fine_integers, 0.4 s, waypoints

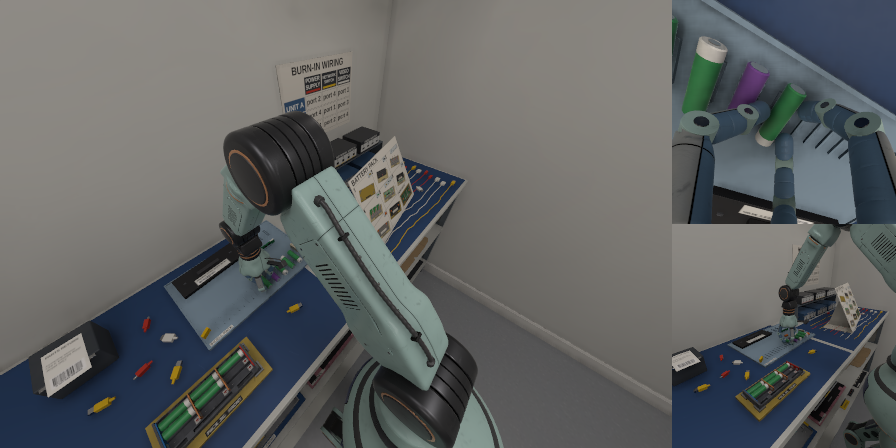R 471 12 24, 0 0 -100, -3 100 0, 28, tips 0 -23 146, 19 11 146, -19 11 146. Base. Camera 26 149 680, 47 -53 -70, -75 -66 0
47146,1201,2436,-424,31371,54,2843,0,-2259,14620,1917,1135,14648,-1874,1109,14623,0,0,0

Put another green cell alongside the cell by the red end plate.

47124,1164,2338,-276,31360,-137,1375,0,-1640,14611,1317,785,14598,-1324,759,14573,-5,-38,-5
